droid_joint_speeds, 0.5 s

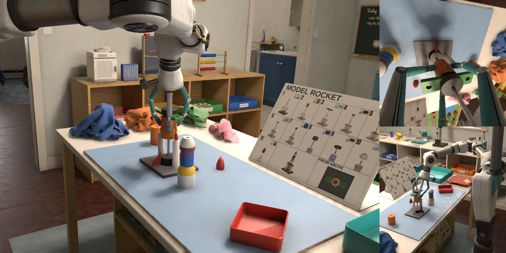R joints 108 54 -114 102 -79 56 163, 565 -145 148, 19 30 -93, 48 80 36, 44, tips 0 -25 197, 27 14 199, -27 14 199. Torso joints 319. Camera -2 -1073 456, 55 79 -27, 83 -56 4

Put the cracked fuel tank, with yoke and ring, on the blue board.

[0.22, 0.00, 0.05, -0.01, 0.16, 0.21, -0.01, 0.84, 0.000, -0.003, 0.001, -0.003, 0.001, -0.002, 0.005, 0.004, -0.002, -0.004]
